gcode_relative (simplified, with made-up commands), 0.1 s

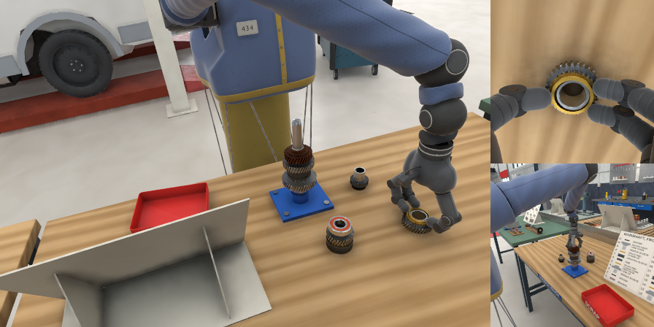R 781 170 26, 1 0 -100, -98 -18 -1, 40, tips 0 -34 159, 15 30 160, -15 28 161. Base. Camera 1253 -279 631, -81 11 -58, 23 96 -13

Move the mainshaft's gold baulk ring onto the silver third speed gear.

G91 G1 X-0.7 Y0.1 Z-1.6 A0.0 B0.0 C0.0 S25.3
